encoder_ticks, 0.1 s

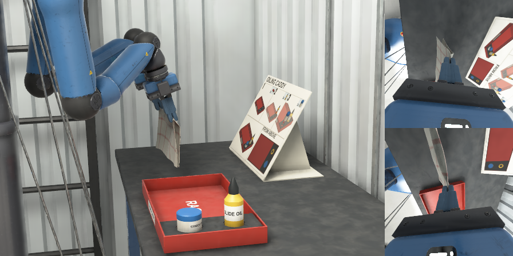R joints -50 3 114 -13 -105 132, 374 60 206, 29 2 -96, 95 5 30, 2. L joints 12 -19 135 2 -99 -98, 361 264 207, 29 2 -96, 96 5 29, 2. Torso joints 845. Base. Camera 111 -1709 557, 17 96 -21, 98 -18 -3
1480,2081,3345,1904,859,3552,2,2180,1837,3581,2075,918,933,2,845,0,0,2048

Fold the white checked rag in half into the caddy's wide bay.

1479,2085,3340,1902,859,3554,2,2187,1839,3577,2078,918,927,2,845,-15,-27,2050
